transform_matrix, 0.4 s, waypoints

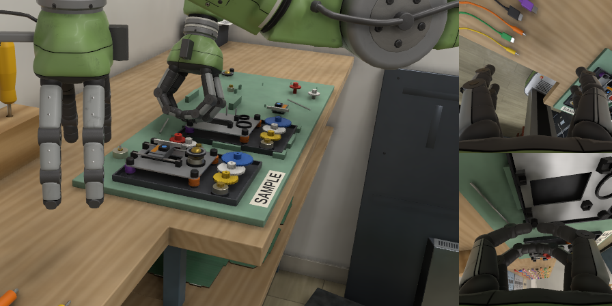R 507 16 43, -4 41 -91, -100 0 5, 6, tips 18 -12 131, 18 10 131, -18 6 129, -18 -6 129. L 434 404 143, 0 0 -100, 51 -86 0, 126, tips 18 74 147, 18 -74 147, -18 -74 147, -18 74 147. Base. Camera 120 814 374, 32 -86 -40, -92 -38 6
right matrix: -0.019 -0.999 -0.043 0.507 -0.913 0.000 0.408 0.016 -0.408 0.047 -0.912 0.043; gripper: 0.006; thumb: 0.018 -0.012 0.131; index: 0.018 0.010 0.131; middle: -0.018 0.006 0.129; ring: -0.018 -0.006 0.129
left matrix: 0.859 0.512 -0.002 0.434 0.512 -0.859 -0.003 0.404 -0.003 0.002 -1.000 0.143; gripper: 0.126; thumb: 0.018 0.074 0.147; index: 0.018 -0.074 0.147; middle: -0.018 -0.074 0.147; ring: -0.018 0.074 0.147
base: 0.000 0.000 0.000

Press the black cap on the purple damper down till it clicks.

right matrix: -0.019 -0.999 -0.042 0.508 -0.913 0.000 0.408 0.016 -0.408 0.046 -0.912 0.043; gripper: 0.010; thumb: 0.018 -0.015 0.131; index: 0.018 0.013 0.131; middle: -0.018 0.007 0.130; ring: -0.018 -0.008 0.129
left matrix: 0.859 0.512 -0.002 0.434 0.511 -0.859 -0.003 0.404 -0.003 0.002 -1.000 0.143
